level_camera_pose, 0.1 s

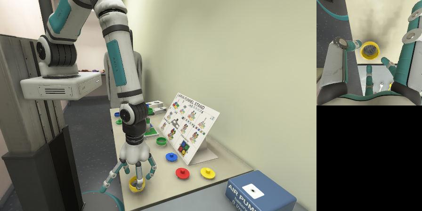R -72 416 423, 0 100 0, 83 0 -56, 70, tips 0 -43 147, 112 -37 130, 25 34 147, -25 35 147, -112 -37 129. Base. Camera 473, 1 32 95, 100 -2 0
R482604356500600500583500444070t500500500i500500500m500500500r500500500l500500500 B500500500

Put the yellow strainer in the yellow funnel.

R482605356500600500583500444070t500501500
